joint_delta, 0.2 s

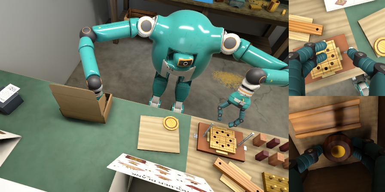R joints 60 81 -52 100 84 -79 -141, 463 -395 20, 0 -1 -100, -100 9 0, 48, tips 0 -32 145, 12 32 146, -12 34 147. L joints 59 81 -19 127 80 -84 128, 479 259 224, 48 -18 -86, -35 -94 0, 36, tips 0 27 145, 12 -26 146, -12 -26 146. Torso joints 444. Base. Camera 1000 -60 962, -60 -9 -80, -24 97 7

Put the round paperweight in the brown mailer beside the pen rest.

R500500500501500500500485t500504500i500496500m500496499 Lt500500500i500500500m500500500 B500500500
